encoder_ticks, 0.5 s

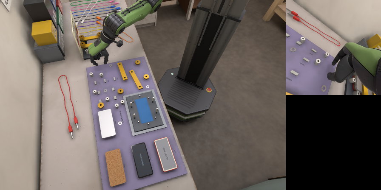R joints 17 25 87 -77 42, 554 -393 59, 0 0 -100, 72 -69 0, 15, tips 15 26 124, 15 68 125, 6 43 75, -10 40 67. Torso joints 804. Base. Camera 953 80 728, -44 -25 -86, -50 87 1
2239,2333,3040,1177,2527,15,15,26,124,15,68,125,6,43,75,-10,40,67,804,0,0,2048

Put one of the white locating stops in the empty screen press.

2315,2324,2922,1229,2491,15,15,25,124,15,68,125,6,44,74,-10,40,66,804,0,0,2048
